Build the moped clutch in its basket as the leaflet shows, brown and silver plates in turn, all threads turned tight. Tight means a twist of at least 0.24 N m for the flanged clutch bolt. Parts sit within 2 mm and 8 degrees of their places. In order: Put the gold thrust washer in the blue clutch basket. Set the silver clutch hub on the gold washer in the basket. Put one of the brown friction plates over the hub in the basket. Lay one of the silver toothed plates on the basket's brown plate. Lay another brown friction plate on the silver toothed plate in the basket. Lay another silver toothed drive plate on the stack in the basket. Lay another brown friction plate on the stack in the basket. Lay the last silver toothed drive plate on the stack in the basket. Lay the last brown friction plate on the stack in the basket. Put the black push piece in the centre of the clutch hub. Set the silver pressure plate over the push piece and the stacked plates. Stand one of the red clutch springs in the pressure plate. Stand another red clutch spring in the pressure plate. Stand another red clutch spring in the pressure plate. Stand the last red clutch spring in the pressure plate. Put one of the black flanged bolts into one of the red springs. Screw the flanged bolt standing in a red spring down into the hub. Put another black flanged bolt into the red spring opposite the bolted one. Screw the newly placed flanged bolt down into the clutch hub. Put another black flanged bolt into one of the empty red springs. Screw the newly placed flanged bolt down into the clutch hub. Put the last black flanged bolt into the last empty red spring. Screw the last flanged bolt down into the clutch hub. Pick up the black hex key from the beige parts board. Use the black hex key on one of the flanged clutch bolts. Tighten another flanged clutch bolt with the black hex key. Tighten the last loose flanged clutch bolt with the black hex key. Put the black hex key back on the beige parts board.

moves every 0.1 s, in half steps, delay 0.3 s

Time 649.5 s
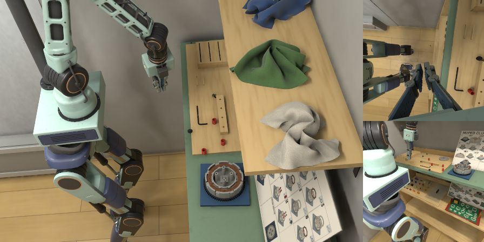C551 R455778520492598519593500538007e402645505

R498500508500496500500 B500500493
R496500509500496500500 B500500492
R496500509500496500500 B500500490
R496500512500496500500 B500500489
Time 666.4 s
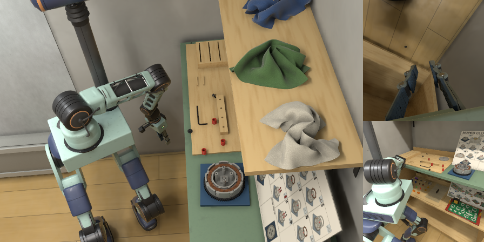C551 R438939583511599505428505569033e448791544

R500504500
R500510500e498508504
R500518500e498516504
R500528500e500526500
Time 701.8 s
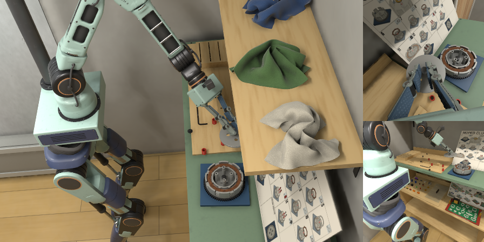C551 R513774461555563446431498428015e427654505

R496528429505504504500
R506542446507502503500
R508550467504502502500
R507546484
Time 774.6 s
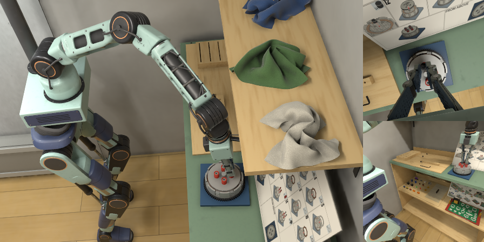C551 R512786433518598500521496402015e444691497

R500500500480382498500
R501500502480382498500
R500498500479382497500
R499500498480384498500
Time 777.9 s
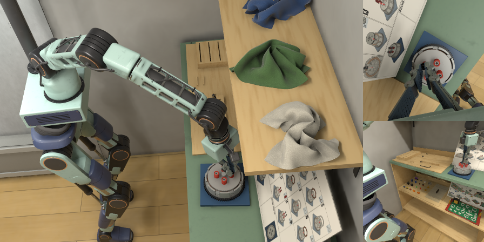C551 R512786433517598500428513432008e426686468

R500500500515586502500
R501502502520606502500
R501502502520610502500
R500502500520610502500e517498527
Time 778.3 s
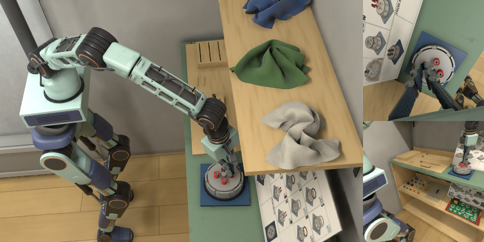C551 R512786433518598500414515451008e427685470

R500502500520610502500
R500502500520610502500
R499502498520610502500
R497502499520612502500
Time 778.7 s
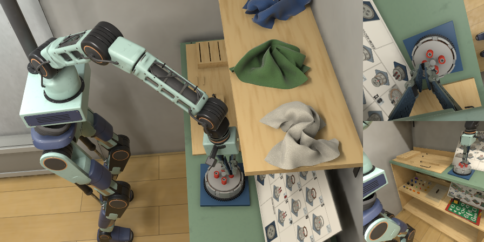C551 R512786433517598500407516532008e431685476

R497502499518610503500
R497502499519610504500
R498502501521610503500
R498502501520610502500
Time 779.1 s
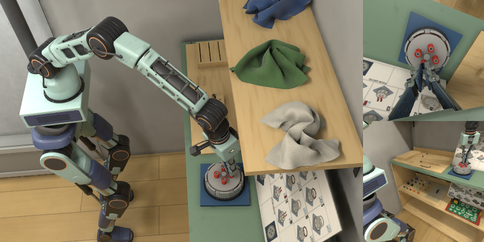C551 R512786433518598500462507592008e434684480

R498502501520610502500
R498502501521610503500
R498502501521612503500
R498502501520610502500
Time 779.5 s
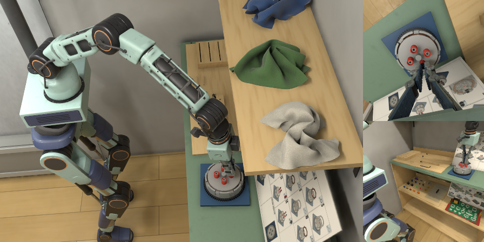C551 R512786433518598500541492591008e436685485

R498502501520610502500
R499502503520610502500e518514522
R499502503520612502500
R499502503520610502500
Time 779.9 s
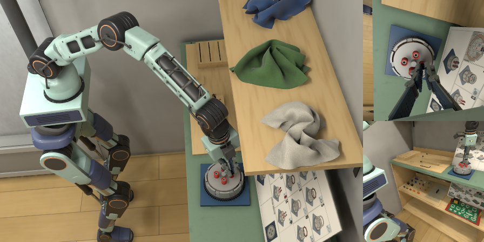C551 R512786433518598500594483529008e439687489

R498502501522610501500
R500502500520612502500
R500502500520612502500
R501502502520612502500
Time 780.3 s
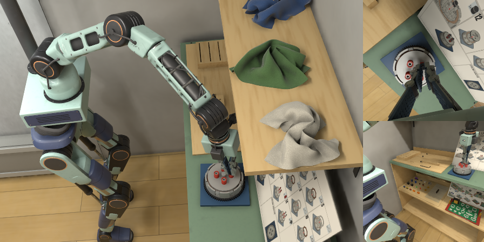C551 R512786433518598500584485448008e442689493

R500502500520612502500
R500502500520610502500
R500502500518604503500e513518518
R500502500511566503500
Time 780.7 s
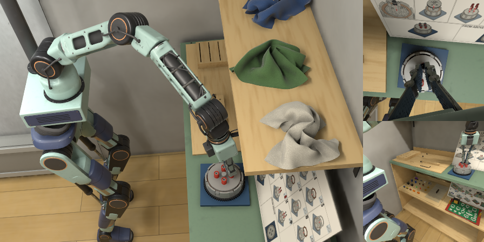C551 R512786433518598500518497402009e445692497

hold
hold
hold
R500502500500502500510
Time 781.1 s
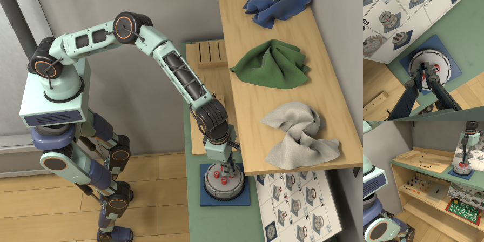C551 R512786433517598500459507409008e447694499

R500502500500502500507
hold
hold
hold
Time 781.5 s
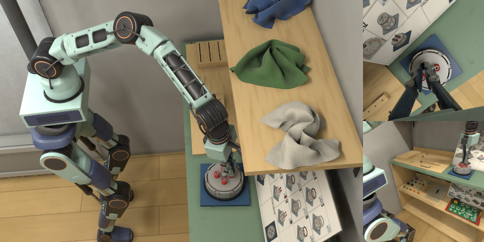C551 R512786433517598500459507409015e447694499

hold
R499484503499492498500
R496472509496482498500
R489474531491466496500
R481486557482448495506
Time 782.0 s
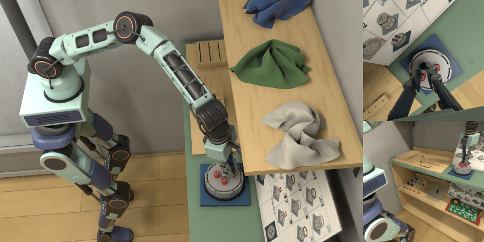C551 R512786433517598500459507409015e446693499

R475498589474430493500
R471504612469416491500
R471506627466412495500
R475504629466412498500
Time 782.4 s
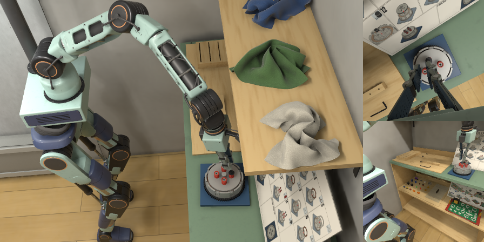C551 R510782442522598496489499401020e440681511

R478502630466412502500
R481500628467414507500
R485498627467416511500
R488498628469418515500
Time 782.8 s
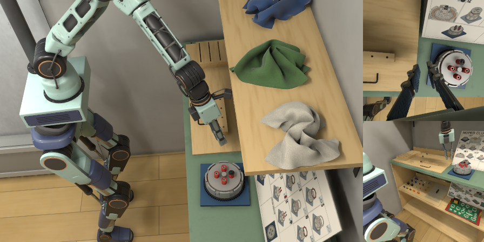C551 R505783469530595488551474418021e426666526

R487500629471416518500
R485504627473416521500
R487510626475414525500
R486516624478412528500
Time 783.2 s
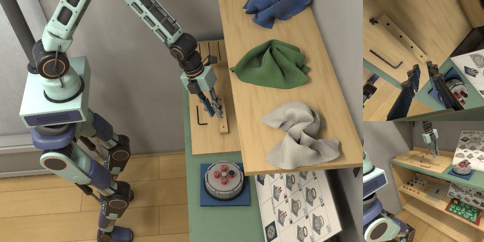C551 R502782498530594484590466473021e418662539

R486530610482416528500
R488538590484424524500
R491540557490440518500
R496536531495460510500
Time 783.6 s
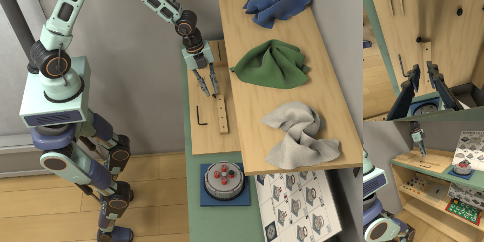C551 R500785525522596484591486539021e417664547

R499522510499480506500
hold
hold
hold
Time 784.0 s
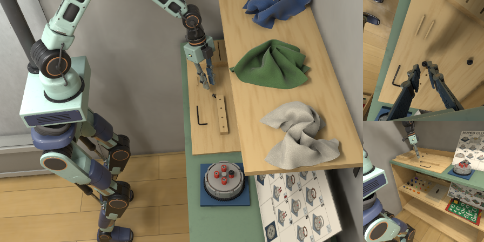C551 R499793536516597484569500572021e421668549

hold
R503520493499500498500
R505540490499498498500
R506546491
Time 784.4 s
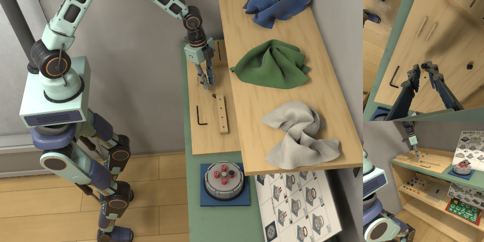C551 R499793536516597485569500573021e421668549

R508534495
R505518497
hold
hold
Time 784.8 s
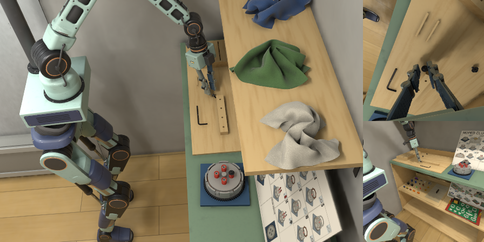C551 R500801535517597484568500573021e426672549

hold
R500502500500500500479
hold
hold
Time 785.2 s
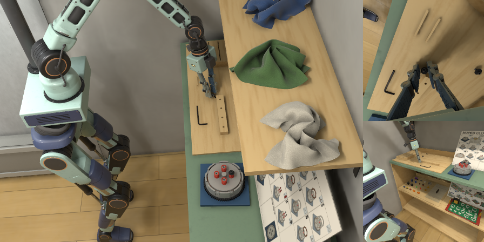C551 R501802534517597485568500573021e426673549

hold
hold
hold
hold
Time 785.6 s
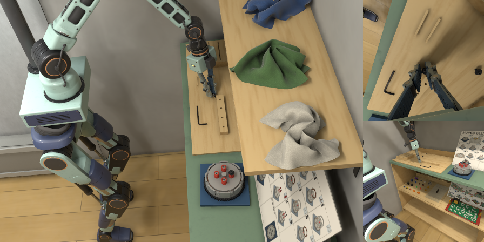C551 R501803534517597484568500573013e426673549

hold
hold
R500476496497492502500
R496450486492484503500
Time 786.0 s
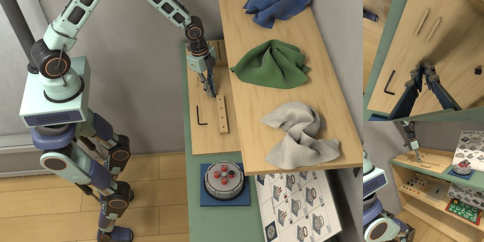C551 R501803534517597484568500573008e426673549

R492430460482472502500
R486428433471458499500
R483432414463448502500
R480438397459444507500
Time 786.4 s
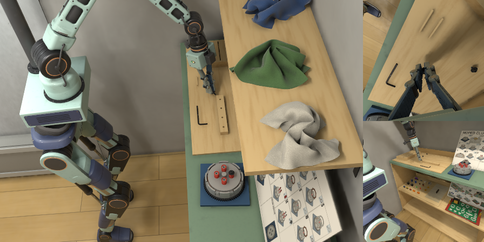C551 R499794530518596480558506581007e421668548

R481446387455444512500
R483452383456444516500
R485460382456444523500
R488466380455446530500
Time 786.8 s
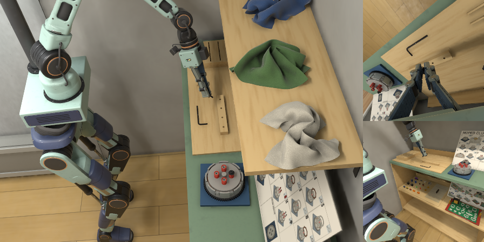C551 R495780509525589463521533592007e411660545

R495470376458446538500
R501476374460446546500
R508486374465446553500
R513496374467446561500
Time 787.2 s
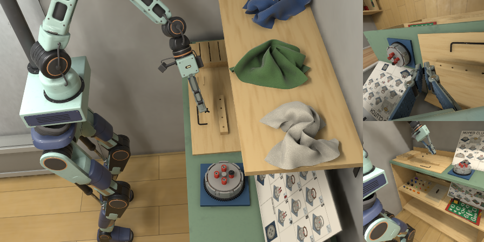C551 R491772483525581447473559576007e411657540

R524508376472444567500
R532520381476446571500
R537534397481450571500
R537544413483454567500
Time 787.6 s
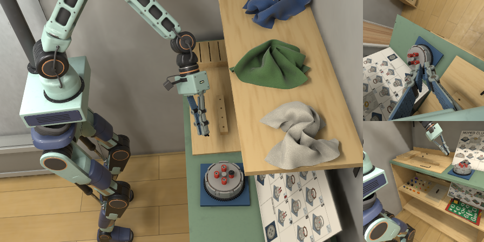C551 R494771456512576436422547542007e422662528

R529544444486464549500
R516538473490476530500
R507522493495486515500
hold
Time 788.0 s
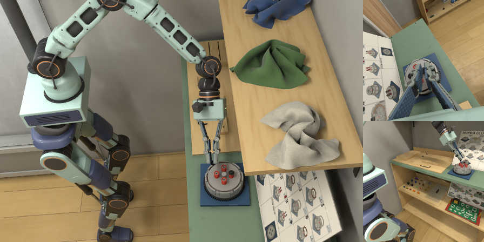C551 R500779436497571430401506510007e438677516

hold
hold
R503500501
R504502500501500497500
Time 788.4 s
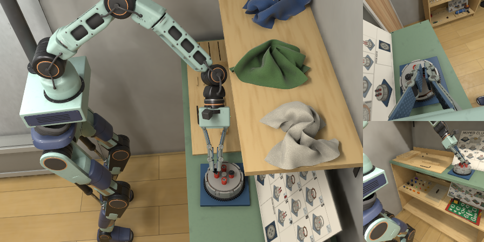C551 R501782435497570428400499504007e440680516

R504506500
R502508499
R500508500
R498508501
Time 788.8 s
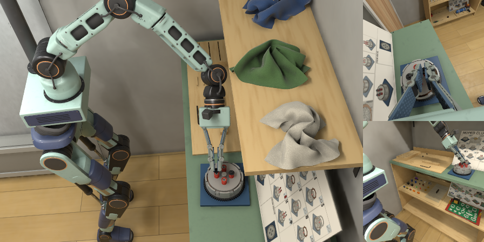C551 R502783435498570429400501504007e440680516

R498508501
R500510500
hold
hold
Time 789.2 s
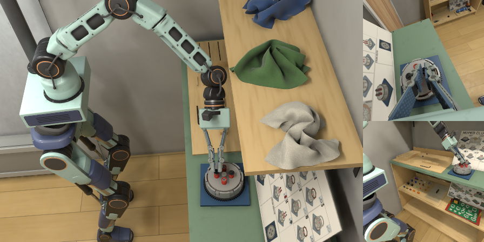C551 R502784435498570428400501503007e441681516

R500502500
R501496502
hold
R500496500
R500500500
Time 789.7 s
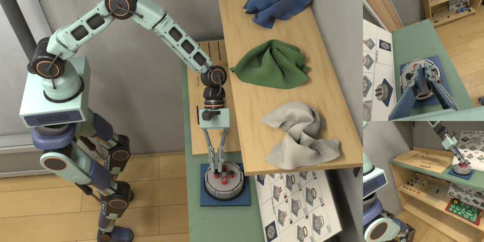C551 R502784435498570428400501503007e441681516

R500504500
R500508500
R500508500
hold
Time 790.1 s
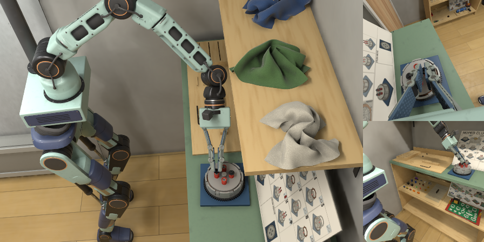C551 R502783436498570429400501504007e441681516

hold
R500500500
R500496500
R500494500
R499496498
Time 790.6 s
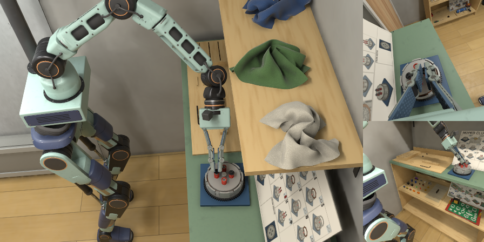C551 R502784436498570428400501503007e441681516

R499502498
R500506500e505506508
R500508500
R501508502
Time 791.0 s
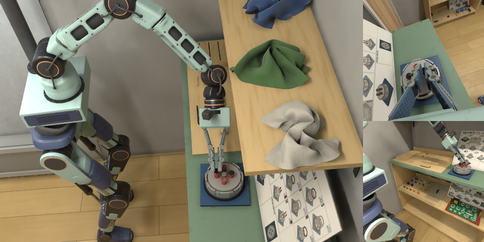C551 R502783435498570429400501504007e440680515

hold
hold
R500500500
R500496500
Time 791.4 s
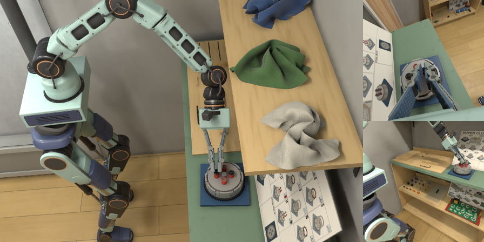C551 R502784435498569428400501504007e441681517

R501494502
hold
R499502503
R500506500
R500508500
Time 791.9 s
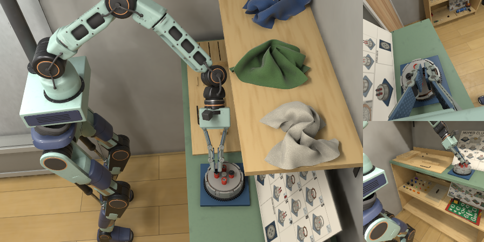C551 R502783436498570429400501503007e441680517

R500508500
hold
hold
hold
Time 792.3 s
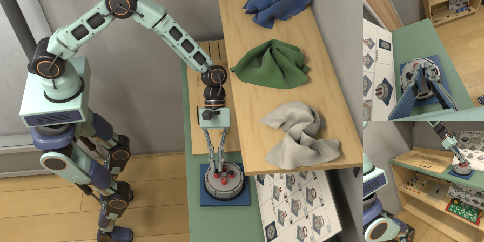C551 R502784436498570429400501504007e441681517

hold
hold
R500500500500500500510
R500500500500500500507
